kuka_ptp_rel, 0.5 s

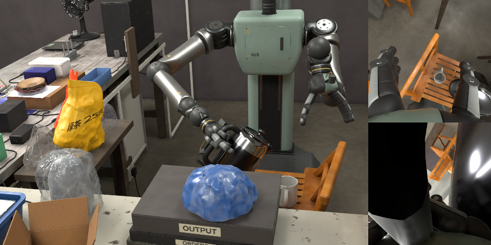R joints 67 44 -87 90 3 -6 -54, 757 -76 687, 74 64 -21, -61 51 -60, 0, tips 0 -6 140, 23 -39 38, 0 -17 63, -23 -39 37. L joints 56 7 -17 87 17 -114 99, 734 228 810, 48 13 -87, 26 -97 0, 126, tips 0 76 145, 23 -74 147, 0 -74 147, -23 -74 147. Torso joints 417. Camera 2164 140 1433, -88 -24 -40, -23 97 -7

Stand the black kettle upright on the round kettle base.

R: PTP_REL {A1 -5.05, A2 1.37, A3 2.07, A4 -6.59, A5 2.97, A6 20.63, A7 12.19}
L: PTP_REL {A1 -0.13, A2 0.01, A3 -0.01, A4 0.05, A5 0.02, A6 0.08, A7 0.01}
SET_torso({t1 1.0})
